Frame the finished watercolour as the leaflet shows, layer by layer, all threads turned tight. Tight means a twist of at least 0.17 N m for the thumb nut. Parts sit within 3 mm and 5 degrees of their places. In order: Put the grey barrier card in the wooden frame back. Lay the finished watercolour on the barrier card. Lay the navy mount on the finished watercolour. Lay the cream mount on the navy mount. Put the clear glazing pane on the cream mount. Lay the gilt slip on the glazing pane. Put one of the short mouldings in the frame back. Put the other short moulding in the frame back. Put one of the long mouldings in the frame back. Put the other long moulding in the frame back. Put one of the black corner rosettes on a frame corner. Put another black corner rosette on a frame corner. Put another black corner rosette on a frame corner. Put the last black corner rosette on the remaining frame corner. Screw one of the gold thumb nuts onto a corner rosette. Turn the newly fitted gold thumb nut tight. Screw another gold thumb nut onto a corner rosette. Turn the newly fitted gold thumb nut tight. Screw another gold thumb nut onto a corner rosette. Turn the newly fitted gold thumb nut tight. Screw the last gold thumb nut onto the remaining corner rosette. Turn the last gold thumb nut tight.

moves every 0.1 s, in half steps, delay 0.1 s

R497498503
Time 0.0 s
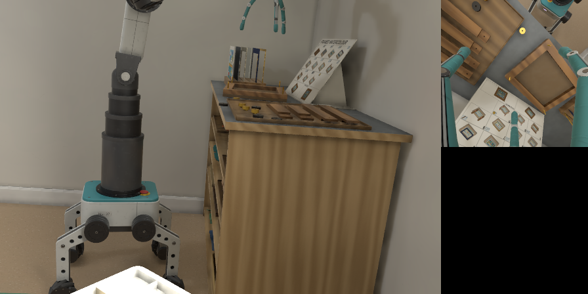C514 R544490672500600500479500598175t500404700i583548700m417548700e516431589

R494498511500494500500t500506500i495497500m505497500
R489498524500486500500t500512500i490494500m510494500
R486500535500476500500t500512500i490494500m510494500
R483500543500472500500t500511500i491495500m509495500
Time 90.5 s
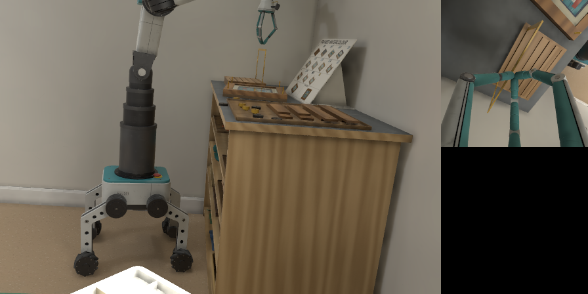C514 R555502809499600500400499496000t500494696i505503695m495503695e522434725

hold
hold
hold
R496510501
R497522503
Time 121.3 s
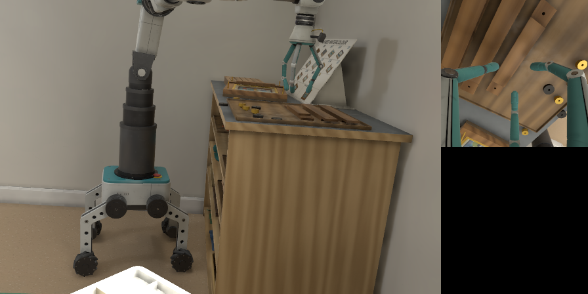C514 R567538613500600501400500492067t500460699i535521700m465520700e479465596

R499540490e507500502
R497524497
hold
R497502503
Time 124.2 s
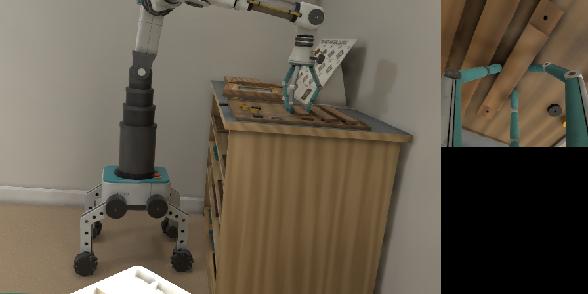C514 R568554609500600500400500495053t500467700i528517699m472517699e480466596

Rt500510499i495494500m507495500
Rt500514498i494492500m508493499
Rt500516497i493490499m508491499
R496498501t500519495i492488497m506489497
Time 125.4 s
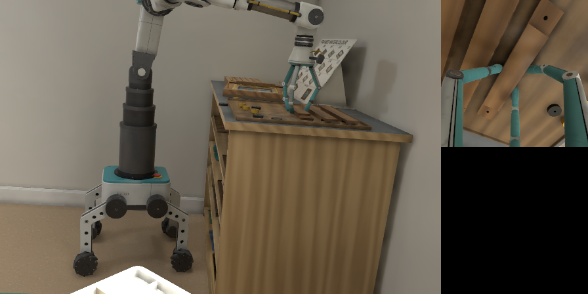C514 R568554609500600500400500495049t500468700i526516699m475516700e480466596

R497452503t500517496i499488499m498489499
R499428501
R497416506500498500500
R495420513500496500500
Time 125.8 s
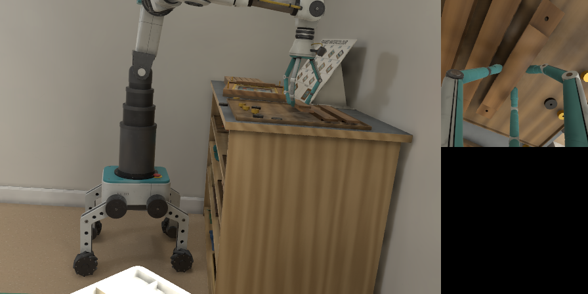C514 R568546609500600500400500495048t500468700i525516699m474515700e479466596

R489436524500490500500t500506498i500497500m503500499
R486454535499484501500t500509498i500496501m504499499
R480470552499474501500t500512497i500494500m505498498
R475482567500464500500t500515497i499492500m503495498
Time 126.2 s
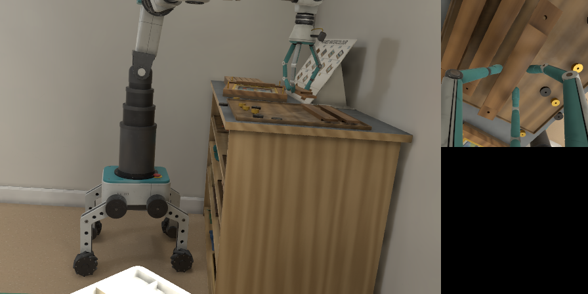C514 R566536613500600500401500489049t500468700i526517700m476518700e478465596

R470490580500458500500t500516497i497490499m501491499
R467494585500456500500t500518497i495488497m499487499
R466496589501454501500
R467498591501454501500
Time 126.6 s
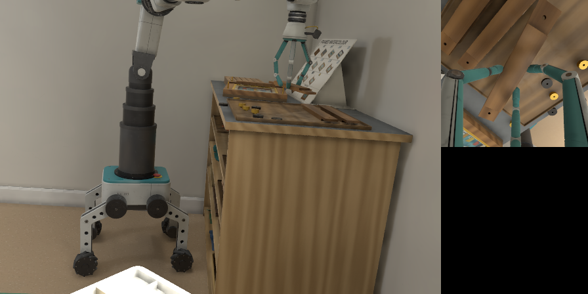C514 R562535625500600499406500466048t500469700i526516700m475517699e477465595

R466498589501454501500t500504499i499497499m499496500
R467496588500454500500t500506498i498495499m500494501
R467496588500454500500t500509498i498493499m500493501
R467496588501454499500t500512497i498491499m501491500
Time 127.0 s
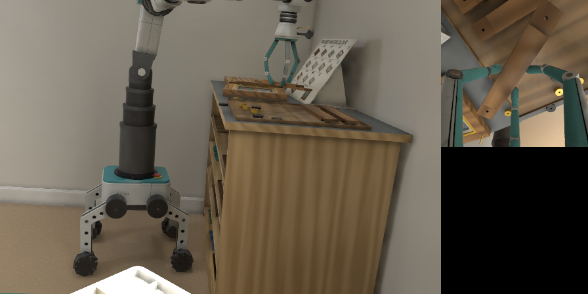C514 R557535640500600499419500442049t500467700i525517699m474516700e479464596

R466498589503454500500t500516496i498490499m501491499
R466496589501454501500t500519495i498488498m502490497
R467496588501454501500
R469496589500454500500
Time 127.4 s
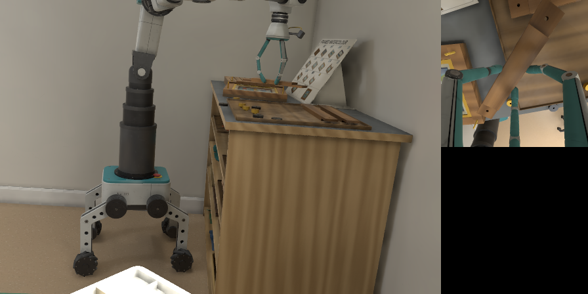C514 R551535657500600500440500420048t500468699i525516700m474515700e484463599

R467498588500454500500t500505500i500497500m501498499
R467496588500456500500t500507500i500495500m502497499
R467496588501456501500t500510500i500493500m502496500
R467496588501454501500t500514499i499491499m502494500
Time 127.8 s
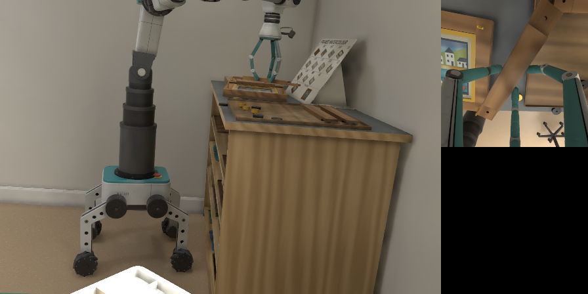C514 R547535670500600499460499408049t500468700i526517700m475517699e489462601

R469498584501456501500t500516497i498490498m501491500
R472500575501462499500t500518495i497488498m501489499
R478502559501472499500
R483504538501480499500
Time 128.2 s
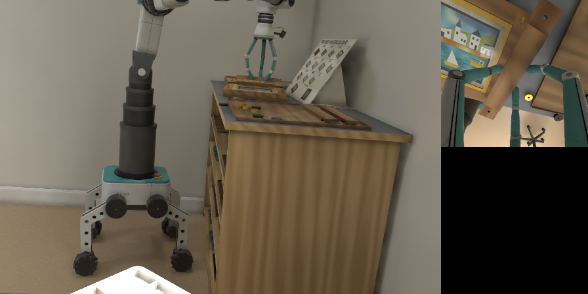C514 R542535683500600500484500401048t500469701i526516700m475517700e497460606

R489508521t500504498i498497499m499496499
R494510511501494501500t500506497i498495499m499494498
R497510506t500508496i497494498m499492497
R498508504t500512496i497492498m500490497
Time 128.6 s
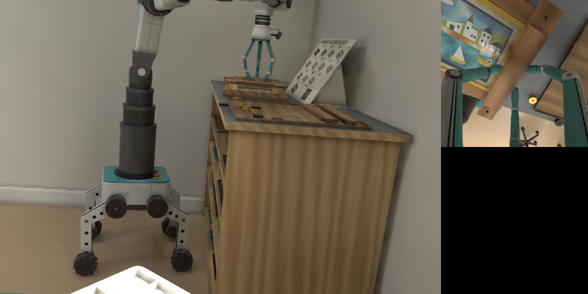C514 R541537687500600500491500400049t500467699i525516700m474516699e500460608

Rt500516497i497490499m501490499
Rt500519498i498489499m502490500
hold
R497498500
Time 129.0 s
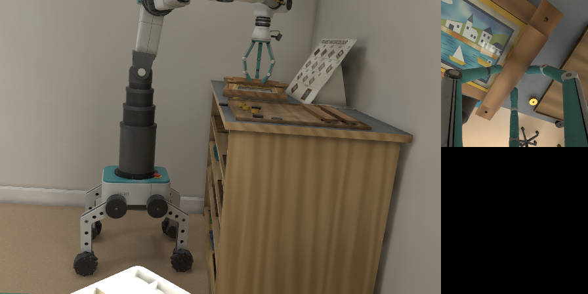C514 R541538687500600500491500400048t500468700i524516700m474515699e500460609

Rt500504499i501498500m502500500
Rt500507499i501497500m503499500
R497498503499500499500t500510498i502495500m504498500
Rt500514497i501493499m503495500
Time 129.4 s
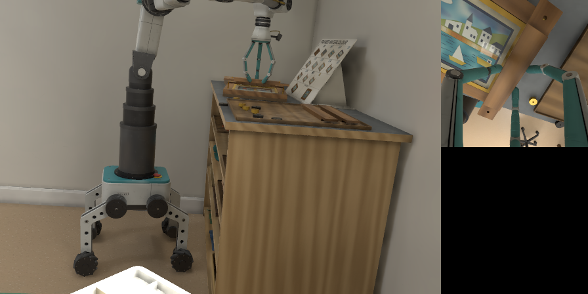C514 R541538687500600500491500400049t500468700i526517700m475517700e500460609

R497496503t500516496i499490498m502492499
R497496500501498501500t500518496i497489498m501489499
R499498499500496503500
R499504499
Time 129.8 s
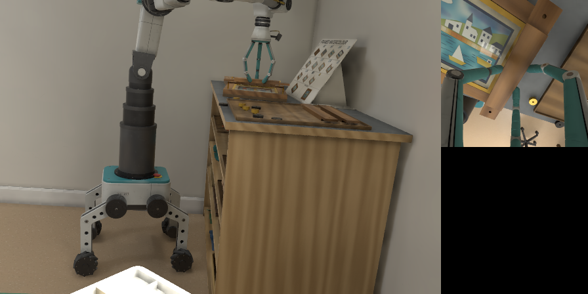C514 R541538687500600500491500400048t500469700i527516700m476518700e500460609

R499508501
R499508501
R499506501
R497506500
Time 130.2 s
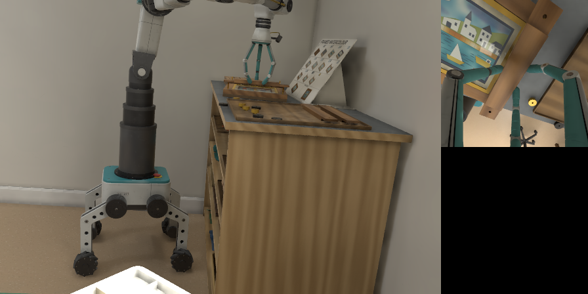C514 R541540687499600500493500400048t500470700i527516700m476518700e500461609

R497508500t500503500i497496500m498494499
R499498501t500504500i496495500m497491498
Rt500506499i494493499m496488497
Rt500509498i494491499m496486497
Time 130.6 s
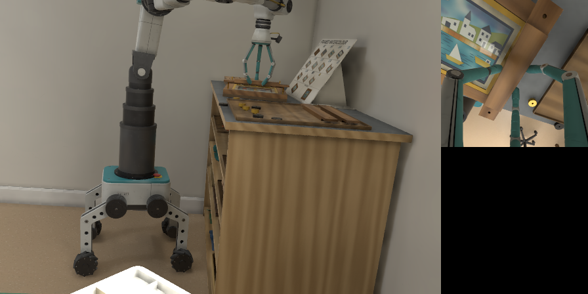C514 R541540687499600500493500400049t500467700i525516700m475516699e500461609

R497496503t500514497i496491498m498487498
Rt500520495i499491498m501490499
hold
hold
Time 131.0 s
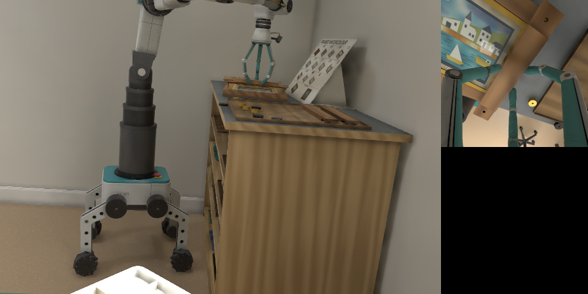C514 R541540687499600500493500400048t500466700i523515699m472512698e500461609

Rt500506499i503499500m504502501
Rt500510498i505498500m506503502
R499500501t500514498i507496500m508503502
Rt500516498i505494501m507499502
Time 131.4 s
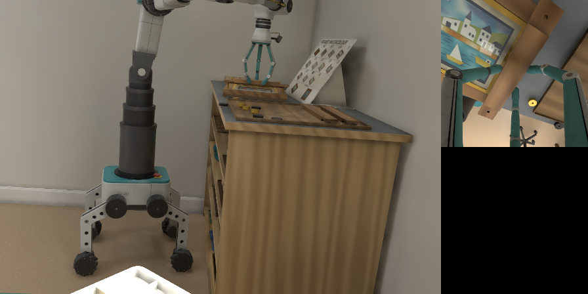C514 R541540687499600500493500400049t500469700i526517700m476519700e500461609

Rt500516498i501491500m504492500
R497500500i497488499m499484498
hold
R499500499500498500500
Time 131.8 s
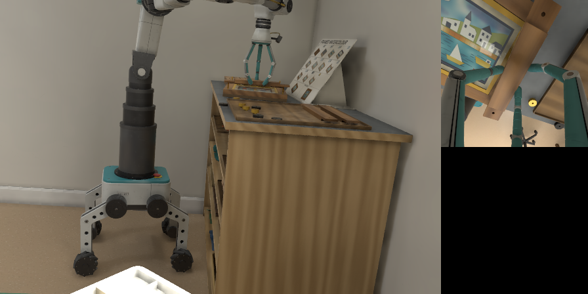C514 R541540687499600500492500400048t500471701i529517700m478521701e500461609

Rt500501498i494497498m494490497
R497500500500498500500t500501496i491496497m491485495
Rt500504496i489495497m490484495
R497496500t500510496i492493498m494486496
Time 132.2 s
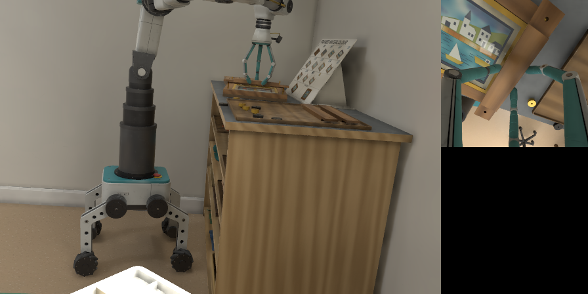C514 R541540687499600500494500400049t500465699i522515698m472512698e500461609

R497496500t500518497i497494500m499491500
R497498500500500500500t500520498i504495502m506496503
hold
R497500500500498500500t500507501i507500501m508503502
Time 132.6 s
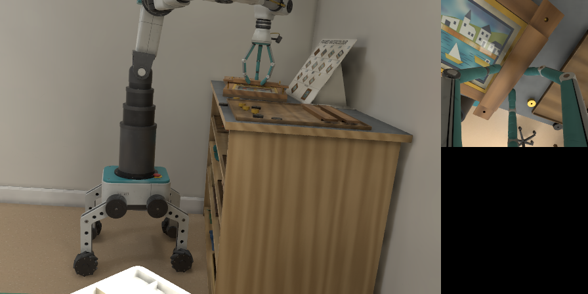C514 R541540686499600500494500400048t500467699i521516700m470514700e500461609

R497500500t500510500i509497499m511502499
Rt500513500i512496498m514501498
R499500499t500517498i510493497m511499496
R497500497t500519496i505490498m500498499
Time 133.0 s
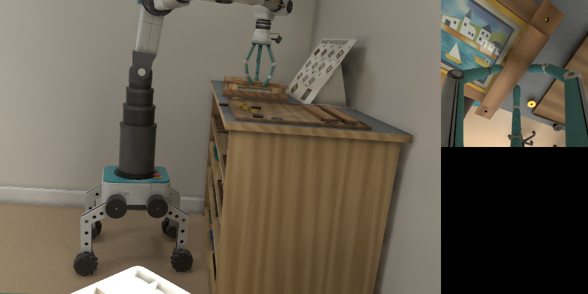C514 R541541687499600500495500400048t500468701i530517699m482517699e500461608

R497500497499498499500t500521494i498487499m490496500
hold
hold
R496500496t500503498i492496501m498498501
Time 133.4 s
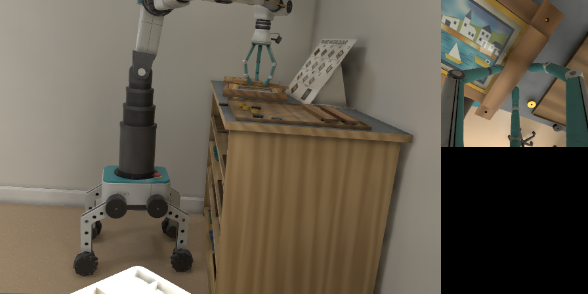C514 R541541687499600500495500400051t500469701i531517699m476516699e500461608

R497500494500496500500t500506497i487494501m498497502
Rt500509496i484492500m498495502
Rt500514496i484490498m499495501
Rt500519496i490490497m501496500
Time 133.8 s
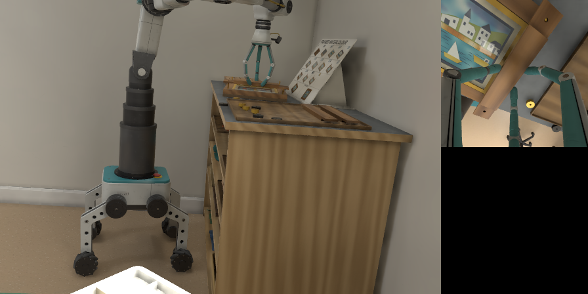C514 R541541686499600501496501400047t500466699i520515701m473514701e499462608

Rt500522496i498489496m503498498
R496500501
R496500501497502500500
hold
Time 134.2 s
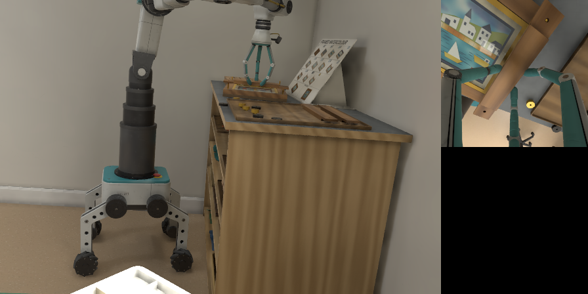C514 R541541686499600501496501400044t500467699i518516699m474514700e499462608

Rt500505501i510498501m501500500
Rt500508501i516497501
Rt500512500i521495500m502499499
Rt500517498i517493500m502498499
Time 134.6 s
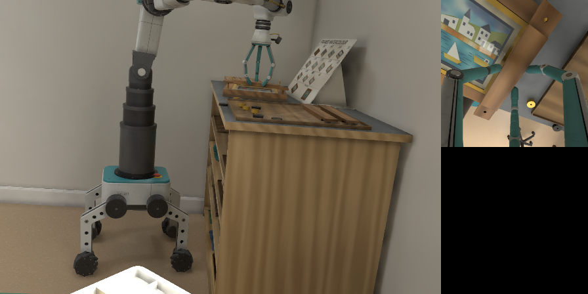C514 R541541686499600500495500400051t500466701i529516700m475515700e499462608

Rt500521495i507491499
Rt500522494i494489500m501497500
hold
hold
